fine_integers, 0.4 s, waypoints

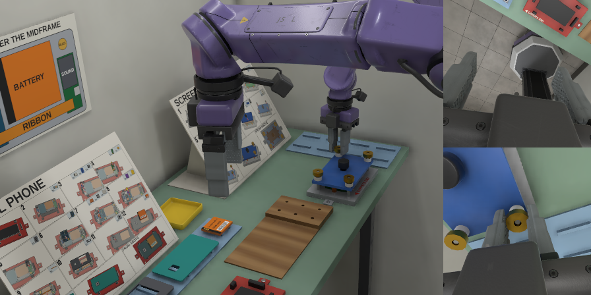R 378 -485 69, 1 0 -100, 88 -48 1, 26. L 518 276 394, 0 0 -100, 0 -100 0, 94. Base. Camera 328 1031 803, 22 -88 -43, -97 -21 -7
37758,-48521,6948,27039,15955,122,2579,51781,27641,39438,-31405,-9,-17,9400,0,0,0

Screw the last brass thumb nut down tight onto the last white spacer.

37815,-48491,7061,31366,725,87,16,51770,27685,39429,-31414,-11,-21,9400,0,4,-1
